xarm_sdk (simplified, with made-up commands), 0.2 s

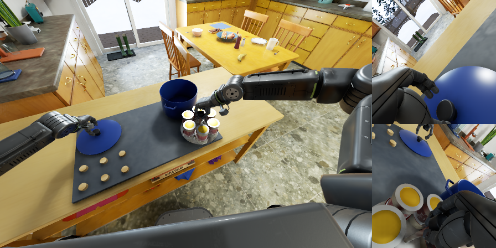R 509 -127 143, 0 0 -100, 52 85 0, 2, tips 15 33 103, 20 49 104, 4 47 104, -8 34 50, -18 33 45. L 545 390 82, 6 5 -100, -99 -15 -7, 45, tips 13 -10 105, 20 -68 105, 5 -69 105, -8 -34 56, -18 -33 51. Base. Camera 132 -9 583, 61 -8 -79, -12 -99 0
right.set_servo_cartesian([508.6, -127.1, 143.5, -180.0, 0.2, 148.5])
right.set_gripper_position(22)
right.move_thumb(14.8, 33.3, 102.8)
right.move_index(20.1, 49.5, 104.4)
right.move_middle(4.5, 46.5, 103.8)
right.move_ring(-8.0, 33.8, 50.0)
right.move_little(-17.5, 32.9, 45.1)
left.set_servo_cartesian([544.6, 390.3, 81.9, -176.1, 2.0, -81.0])
left.set_gripper_position(480)
left.move_thumb(12.8, -10.4, 104.9)
left.move_index(19.8, -68.3, 105.5)
left.move_middle(5.5, -68.6, 105.2)
left.move_ring(-8.4, -34.0, 55.6)
left.move_little(-18.0, -33.0, 50.5)
base.move(0.0, 0.0, 0.0)

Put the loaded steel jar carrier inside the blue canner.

right.set_servo_cartesian([508.0, -126.8, 223.0, -180.1, 0.0, 143.7])
right.set_gripper_position(0)
right.move_thumb(15.5, 54.6, 92.5)
right.move_index(17.5, 37.5, 99.9)
right.move_middle(4.4, 36.7, 98.4)
right.move_ring(-8.1, 34.0, 49.2)
right.move_little(-17.5, 33.0, 43.8)
left.set_servo_cartesian([543.8, 390.4, 81.9, -176.1, 2.0, -81.0])
left.set_gripper_position(482)
left.move_thumb(12.8, -10.3, 104.9)
left.move_index(19.7, -67.9, 105.4)
left.move_middle(5.5, -68.6, 105.3)
left.move_ring(-7.7, -34.0, 55.3)
left.move_little(-17.9, -33.1, 50.5)
base.move(0.0, -0.1, 0.0)
